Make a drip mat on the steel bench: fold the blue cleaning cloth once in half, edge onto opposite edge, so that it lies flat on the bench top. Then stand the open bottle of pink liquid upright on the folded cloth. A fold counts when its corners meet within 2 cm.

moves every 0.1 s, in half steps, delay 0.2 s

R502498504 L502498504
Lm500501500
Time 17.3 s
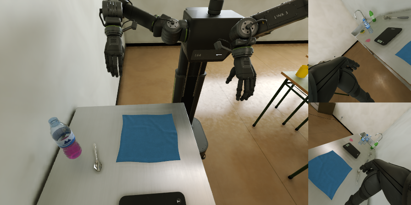C543 R467578384500600500507500400080t513490603i518589604m503590605r489590602l476588586e454543481 L574585360500600500493500600081t513510603i518411604m503411605r489410602l476412586e644521401

Li498500500m500516499r500509501l500502501
Li496500500m500537488r500536496l502520506
Li496500500m501547468r502554473l505545497
L503500501i497500500m502536463r502544457l506552473
Lm501516473r502521462l504533460
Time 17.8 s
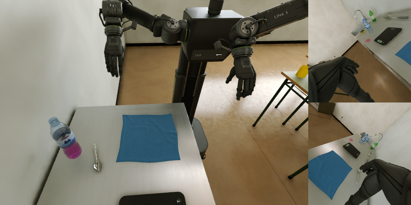C543 R467577384500600500507500400080t513490603i518589604m503590605r489590602l476588586e454543481 L574585361500600500493500600069t513510603i514411604m504447593r489446597l478434591e644520401

Lm501504488
Lm500501494l500500488
Lm500500496r500500498
Rm500499500 Lm500500497r500499496l500500498
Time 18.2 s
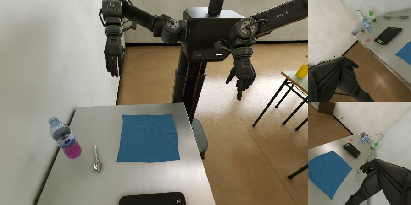C543 R467577384500600500507500400080t513490603i518589604m503590605r489590602l476588586e454543481 L574586360500600500493500600061t513511603i513411604m505463565r491467559l482467552e644521401

Ri498500500m500484499r500491501l500498501 Lr500500498l501500498
Ri496500500m500463488r500464495l502480506 Lr500500498
Ri496500500m501453468r502446473l505455497 Lr500500499l500500499
Ri497500500m502464463r502456456l506448473
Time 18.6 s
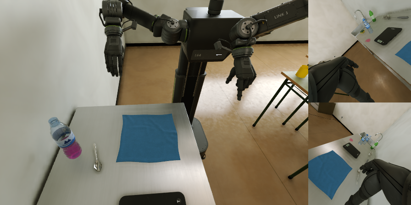C543 R467577384500600500507500400078t513490603i516589604m503572603r489577603l477582588e454543481 L574586360500600500493500600061t513511603i513411604m505463562r491467556l482468551e644521401

Rm501484473l503467461
Rm501496488l502489470
Rm500499494l500500486
Rm500500496r500501495l501501495
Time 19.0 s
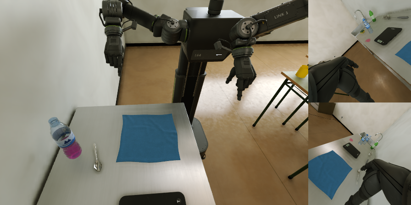C543 R467577384500600500507500400061t513489603i513589604m505537567r491533560l482532555e454543481 L574586360500600500493500600061t513511603i513411604m505463562r491467556l482468550e644521401

R503504501t500502501i500498501 L498502505t500498501i500502501
R503510501500498500500t500511503i500490503m500500498l501500498 L490508507499502503500t500489503i500510503m500500499r500499499l501500499e487494500
R502526499t500502501i500498501l500500499 L479522511499504503500t500498501i500502501m501500500r500499500l501500500e476498496
R501540497498496501500t500504501i500497501 L463536516500506504500t500496501i500503501m500500501e465506488
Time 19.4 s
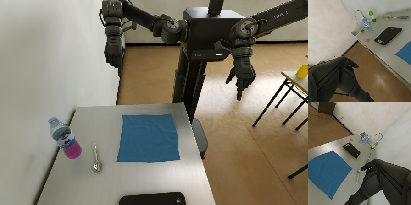C543 R467578384500600500507500400056t513492604i513586605m505537563r491534556l482533550e454543481 L573586361500600500493500600057t513508604i513414605m505463562r491466555l482468550e644520401

R502558495498494501500t500510502i500489502m500500499r500500499l500500499 L450550521500508504500t500489502i500511502m500500499r500500499l500500499e456518480
R501570493498490501500t500501500i500499500m500500501r500500501l500500501 L438560524499510507500t500499500i500501500m499500500r500501500l500499500e446526473
R501578493497490499500t500501499i500499499 L431568528498512510500t500499499i500501499
R500580491497490499500t500498498r500500501l500500501 L428572530498512510500t500502498i500497498m500500501r500500501l500500501
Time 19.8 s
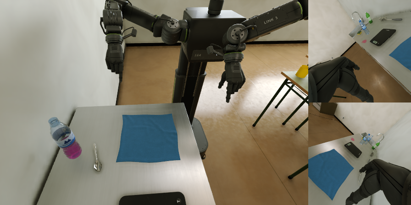C543 R467588383500600500511500401044t513500606i513577607m505537562r491534555l482533550e453544480 L565594363497600500497500600043t513499606i513423607m505463562r492466555l482467549e636522398

R501582493498490501500t500506499i500495499 L428572530500512509500t500494499i500505499
R503582492498490501500t500504500i500496500 L428570530500512509500t500496500i500504500e441562467
R501582493498490501500t500508500i500495500 L428570530500512509500t500495500i500505500e453590461
R500580491500492500500t500505500i500495500 L428570530498514510500t500495500i500505500e459618458
